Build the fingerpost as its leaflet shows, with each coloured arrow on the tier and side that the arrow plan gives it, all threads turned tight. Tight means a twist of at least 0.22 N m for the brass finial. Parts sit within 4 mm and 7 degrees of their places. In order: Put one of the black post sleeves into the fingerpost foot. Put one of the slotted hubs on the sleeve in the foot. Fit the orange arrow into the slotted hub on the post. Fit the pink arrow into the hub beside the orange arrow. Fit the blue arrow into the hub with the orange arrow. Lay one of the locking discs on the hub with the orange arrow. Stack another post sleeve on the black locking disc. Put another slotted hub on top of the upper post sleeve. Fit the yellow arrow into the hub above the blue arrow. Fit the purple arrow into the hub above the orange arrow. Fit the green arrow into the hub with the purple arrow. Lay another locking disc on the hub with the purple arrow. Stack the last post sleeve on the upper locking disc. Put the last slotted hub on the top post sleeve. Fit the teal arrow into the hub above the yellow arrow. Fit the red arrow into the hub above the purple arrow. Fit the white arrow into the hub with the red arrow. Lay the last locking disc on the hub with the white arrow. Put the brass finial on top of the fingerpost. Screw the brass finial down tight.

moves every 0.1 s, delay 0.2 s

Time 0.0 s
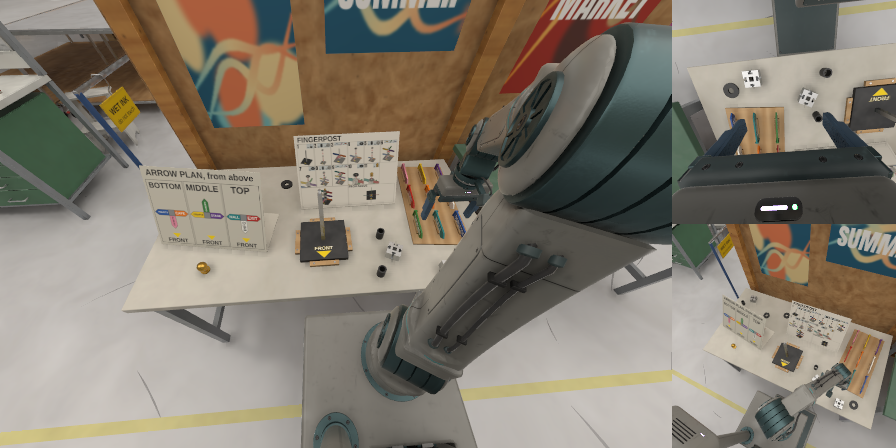C553 R575621347500600500400501494110e540520278

hold
R500497500
R500491500e500491500
R500483500e500482501
R500476500e500477500
R500473500e499478498
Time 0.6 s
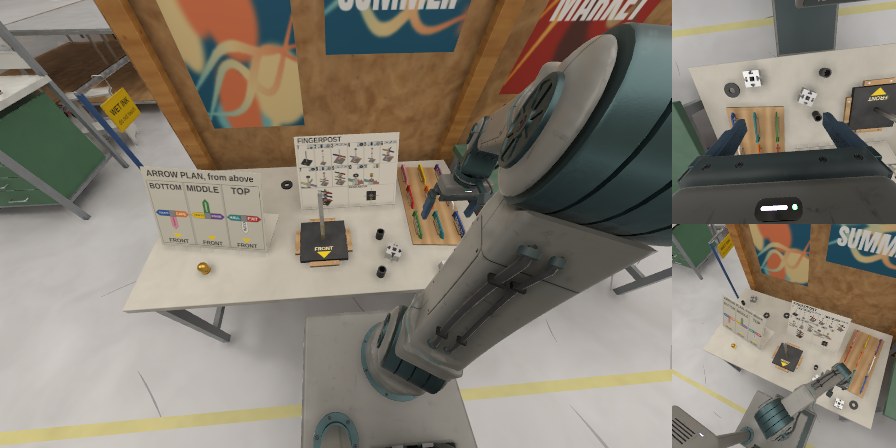C553 R575621347501600500400501495110e540521278

R500474500e499478498
R500478500e500478500
R500479500e501478501
R500481500e501478501
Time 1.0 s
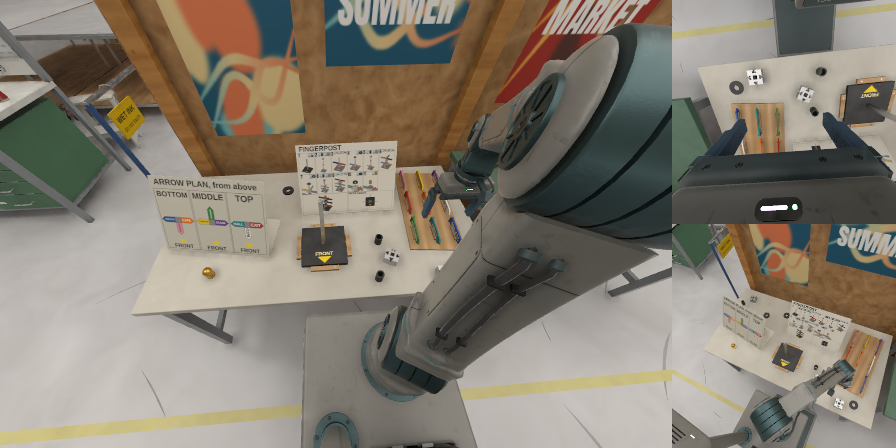C553 R575619347501600500400501494110e540521277

R500485500e501479503
R500493500
hold
hold
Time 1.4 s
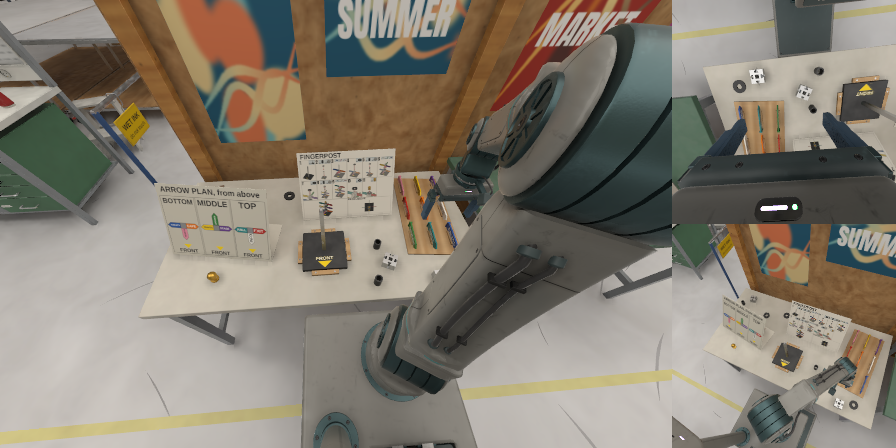C553 R575621347500600500400501494110e540521278

hold
hold
R492516498497503500497
R484533495494506500486
